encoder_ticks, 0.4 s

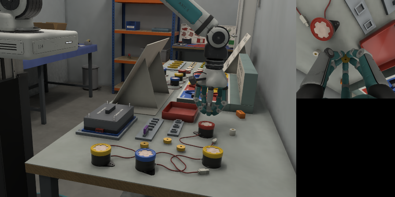R joints -7 63 66 0 52 -80, 729 88 857, -1 0 -100, 4 100 0, 20, tips 0 -18 146, 16 -6 145, 11 14 145, -11 14 146, -17 -5 146. Torso joints 734. Base. Camera 761 -900 1168, -24 93 -28, 97 26 4
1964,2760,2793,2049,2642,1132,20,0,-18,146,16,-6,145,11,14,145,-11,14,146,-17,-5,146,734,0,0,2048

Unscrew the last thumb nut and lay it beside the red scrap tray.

1961,2827,2730,2049,2632,1165,5,0,-10,142,7,-4,141,3,6,140,-4,6,140,-6,-3,140,734,0,0,2048
